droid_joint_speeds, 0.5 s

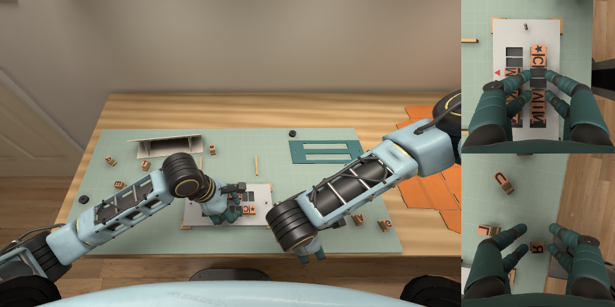R joints 86 30 -131 136 60 -89 -76, 236 -195 848, 8 -41 -91, -98 -19 0, 31, tips 19 -24 131, 19 24 131, -19 24 131, -19 -24 131. L joints 17 30 -54 122 44 -82 63, 314 0 852, 0 -42 -91, -100 -1 0, 16, tips 19 16 131, 19 -16 131, -19 -17 131, -19 17 131. Torso joints 743. Base. Head 0 57. Camera 122 0 1429, 54 0 -84, 0 -100 0

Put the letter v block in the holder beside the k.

[-0.01, 0.00, -0.01, -0.01, -0.01, 0.00, 0.00, 0.82, 0.000, 0.012, 0.000, 0.000, -0.014, 0.001, 0.000, -0.015, 0.001, 0.000, 0.014, 0.000, 0.01, 0.00, 0.00, 0.00, 0.00, -0.01, 0.01, 0.66, 0.000, 0.022, -0.001, 0.000, -0.021, 0.000, 0.000, -0.033, 0.004, 0.000, 0.033, 0.002, 0.000, 0.000, 0.000, 0.000, 0.00, 0.00]
